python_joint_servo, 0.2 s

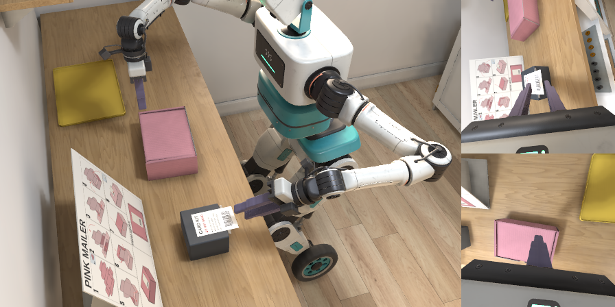R joints 115 13 -105 64 -61 88 57, 547 -56 162, 1 11 -99, -15 -98 -11, 0. L joints 104 120 -100 124 -67 49 -109, 395 407 108, 68 -41 -60, -64 6 -77, 36. Torso joints 266. Base. Camera 748 1175 1199, -26 -65 -72, -93 37 1
right.servo_j([2.008, 0.231, -1.839, 1.114, -1.059, 1.532, 0.993])
right.gripper.move(0.000)
left.servo_j([1.814, 2.087, -1.739, 2.171, -1.167, 0.861, -1.902])
left.gripper.move(0.036)
torso.move(0.266)
base.move(0.000, 0.000, 0.000)

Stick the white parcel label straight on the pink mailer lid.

right.servo_j([2.007, 0.230, -1.839, 1.113, -1.059, 1.532, 0.993])
left.servo_j([1.804, 2.061, -1.761, 2.170, -1.186, 0.823, -1.890])
